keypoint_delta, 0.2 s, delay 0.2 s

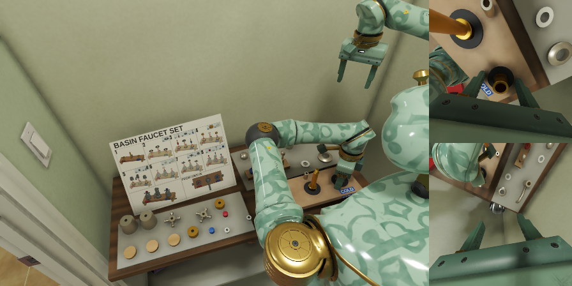R 387 469 710, 1 100 1, -80 0 60, 70. L 362 761 557, 0 100 0, 52 0 86, 65. Base. Camera 1675, -7 70 71, 99 10 0

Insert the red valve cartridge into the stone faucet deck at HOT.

R500500500 L496441502501500500501500500 B500500500
